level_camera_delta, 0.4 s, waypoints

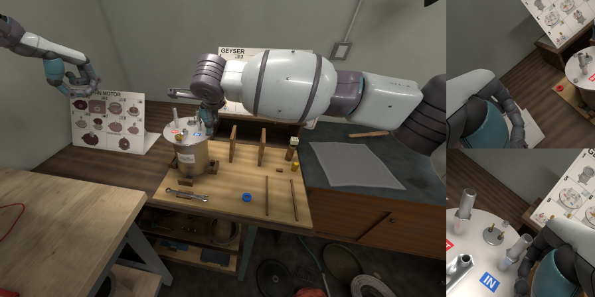R -47 350 527, -1 100 0, 5 0 100, 1, tips 24 40 134, 27 67 136, 9 55 86. L -413 203 491, 0 100 0, -37 0 -93, 0, tips 24 -49 133, 28 -65 135, 9 -54 85. Base. Head 11 40. Camera 574, 0 64 77, 100 0 0

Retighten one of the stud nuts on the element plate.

R500501500500508500499t502517492i504485491m500500493 L500500500t500499499i500502499m500500500
